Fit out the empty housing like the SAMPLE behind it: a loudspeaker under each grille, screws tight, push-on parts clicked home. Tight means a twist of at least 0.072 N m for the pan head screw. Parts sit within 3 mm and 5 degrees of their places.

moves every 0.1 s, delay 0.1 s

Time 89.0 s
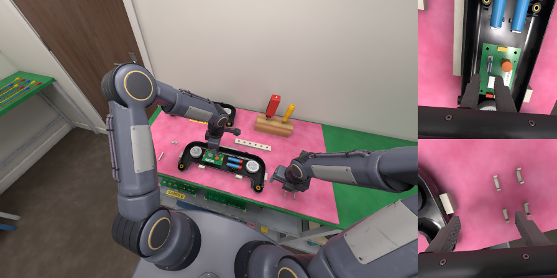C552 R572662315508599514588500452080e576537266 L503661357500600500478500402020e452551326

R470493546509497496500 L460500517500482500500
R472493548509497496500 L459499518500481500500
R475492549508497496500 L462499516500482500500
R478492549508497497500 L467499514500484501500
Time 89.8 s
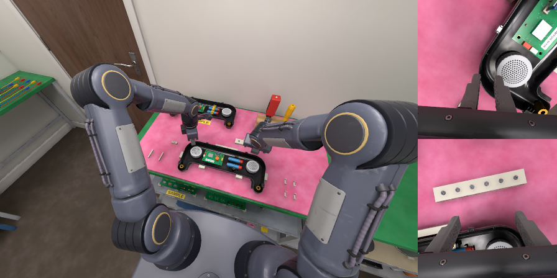C552 R552656359517591539592499460080e555543285 L477661369500600500520500402020e440550323

R493491554509496497500
R496491554509497497500
R498492555509497497500 L500500499
R501494555509497497500
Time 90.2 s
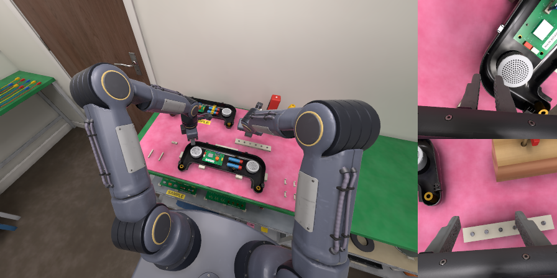C552 R548652384520584551593500464080e549550295 L477661369500600500520500402020e440550322

R505497554509497497500 L500499499
R506500555509496497500e504532526
R508506551509497498500
R509513544508498498500
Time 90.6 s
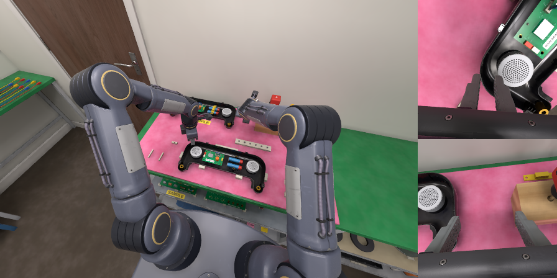C552 R550652408520576562595500469080e549562305 L476661369500600500520500402020e440550322

R507520532506498498500
R506525520504498499500
R505526509
R503523501
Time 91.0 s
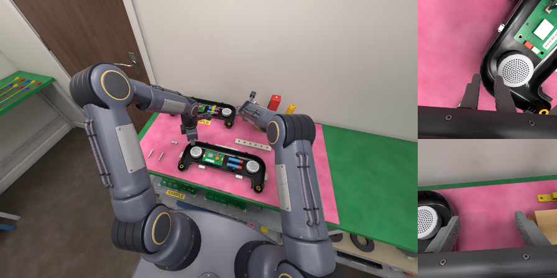C552 R552663421520571567596500471080e548579315 L476661369500600500520500402020e440550322

R501515499
R500507498
R501502499
R501502498
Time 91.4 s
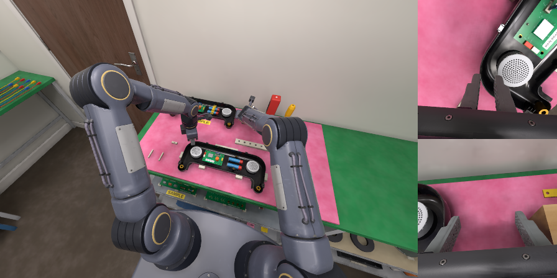C552 R553667421520571568596500471080e547581316 L476661369500600500520500402020e440550322

hold
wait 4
L502499499
hold
hold
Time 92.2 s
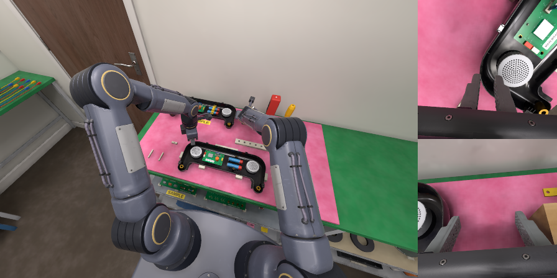C552 R553668421520571568596500471080e546581316 L477661369500600500520500402020e440550322

hold
R507498496
R514498494
R519499494
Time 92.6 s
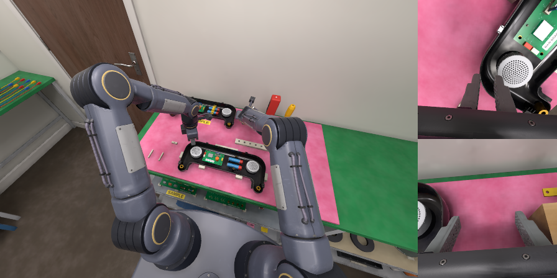C552 R554667420520571568596500472080e547581316 L477661369500600500520500402020e440550322

R522499493
R527499492
R529499491
R531499490
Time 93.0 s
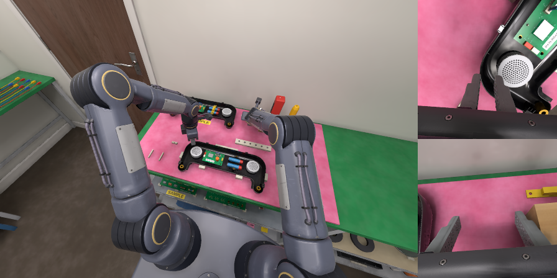C552 R561667418520571568596500472079e551579315 L477661369500600500520500402020e440550322

R531499490
R531499490
R531499490
R531499489
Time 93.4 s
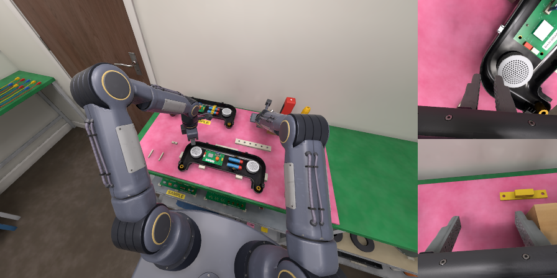C552 R573667414520571568596500472079e557576314 L477661369500600500520500402020e440550322

R531499489
R530499490
R531499491
R527499491
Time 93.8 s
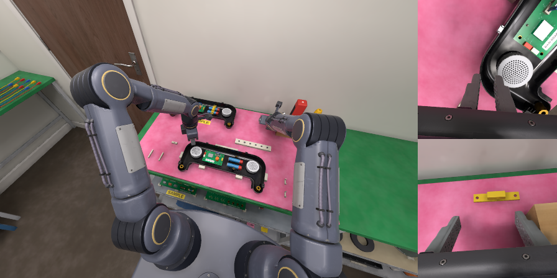C552 R585667411520571568596500472079e565574312 L477661369500600500520500402020e440550322

R524499492
R517499494 L500499498
R511499495
R504499497
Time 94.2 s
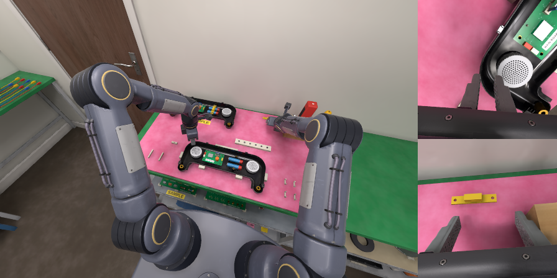C552 R594667408520571568596500472079e572574310 L477661369500600500520500402020e440550322

R499497499
R492489501
R488480503
R491485501 L500499499
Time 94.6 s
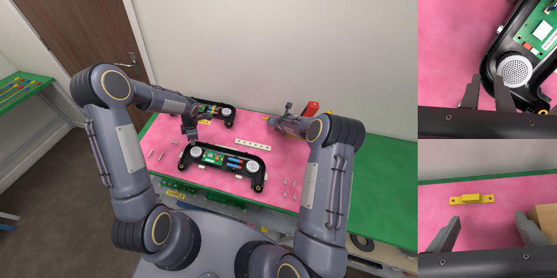C552 R593666408520571568596500471080e572573309 L477661369500600500520500402020e440550322

Re504500499
R500499499
hold
R499498498500500500491 L502499499
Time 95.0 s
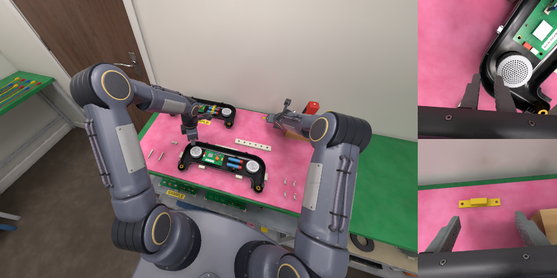C552 R591662409520571568596500471080e573571308 L477661369500600500520500402020e440550322

R497497489497500501500 L509499500500499500500
R495494478494500502482 L520499500500498500500
R494494461489501504500 L535499501500496500500
R494496447484501505477 L547500502500495500500
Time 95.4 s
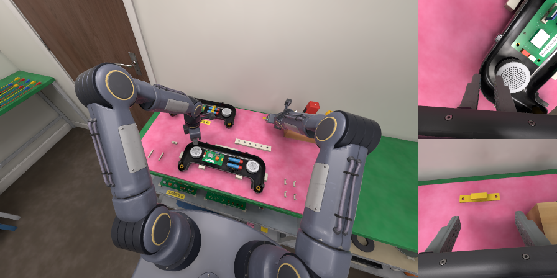C552 R590661404519574564596500471076e575568305 L481661369500600500522500402020e443551323

R497499440482500505500 L554501503500494500500
R501501439481500505490 L554502502500494500500
R508503440481500506500 L553503502500494500500
R514504441481500506500 L553504503500494500500
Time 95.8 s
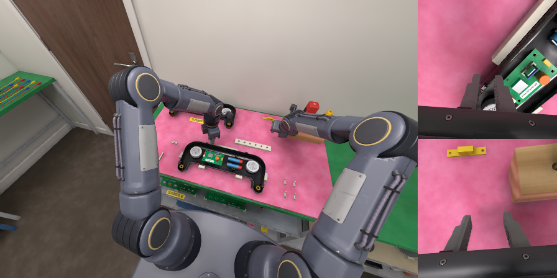C552 R589660381514589544596500470043e585559294 L503661371500600500530500405020e456555329

R521505444482501506500 L553505503501495500500
R525506447482501506500e527503480 L553505502501495499500
R529506451482501506500 L553505502500494499500
R529504459484500505500 L552505503500494500500
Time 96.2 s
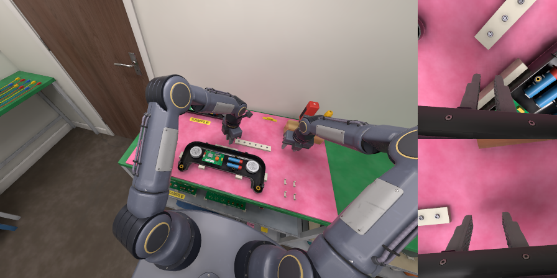C552 R597662357506598519595500470043e596557283 L526664372500600500538500407020e474562332

R522503471488500503500 L549506503501495500500
R513503483493501502500 L543505502501495499500
R506502491 L531503502500496499500
R501500497499500500500 L519502501
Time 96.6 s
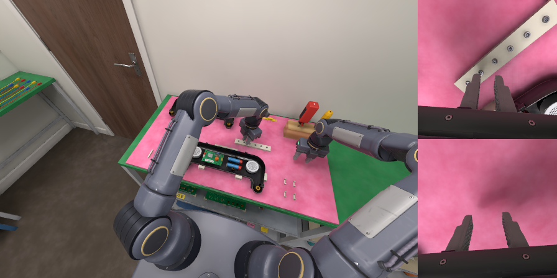C552 R606664344500600501595500469043e601559280 L547666373499600500546500411020e490573333

L509500500
hold
hold
hold
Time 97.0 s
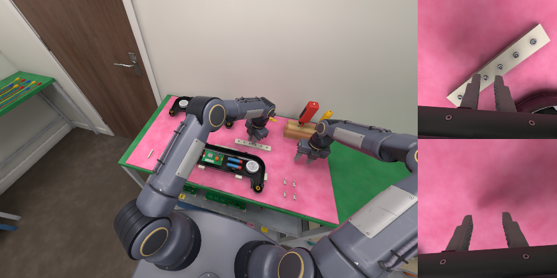C552 R607665343500600500595500469043e602560280 L553667374500600500547500412020e494577332

hold
L498500499
R498499500 L497500500
L497499500
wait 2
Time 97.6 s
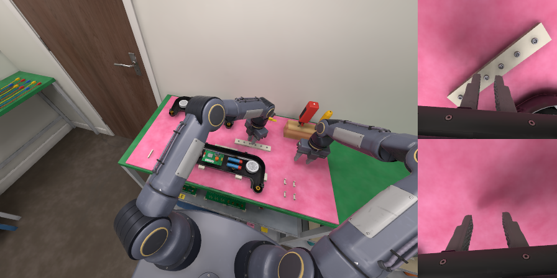C552 R607665343500600500595500469043e601560280 L553667374500600500547500412020e494576332

L499504500
L499509500
R499499500 L498509500
L499505500
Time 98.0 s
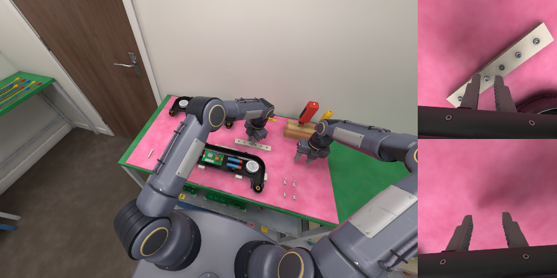C552 R607665343500600500595500469043e601560280 L553669374500600500547500412020e494578333

L499503500
L499503499
L499502499
hold
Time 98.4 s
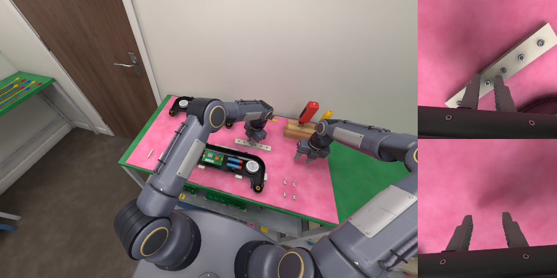C552 R607665343500600500595500469043e601560280 L552671374500600500547500412020e494579333

hold
L499499499500500500487
hold
hold
hold
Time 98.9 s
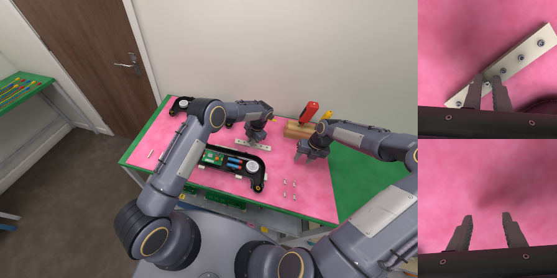C552 R607665343500600500595500469043e601560280 L553671374500600500547500412009e495579333

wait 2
R496499503501500500500 L498495499
R491499510503500499500 L498488499
R484499521505500498500 L494484499500497500500
R477500533508500497500 L487486497500491500500
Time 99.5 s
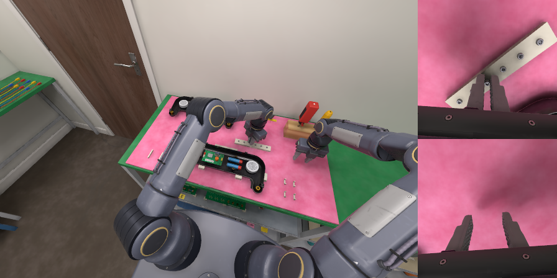C552 R605665346500600502595500469043e601560281 L552669374500600500547500412008e494577333

R474501542510500497500 L474488494500486500500
R475500543510500497500 L461489492500483500500
R478500545510500497500 L453488490500482500500e466470495
R480500547511500496500 L451488488500481500500
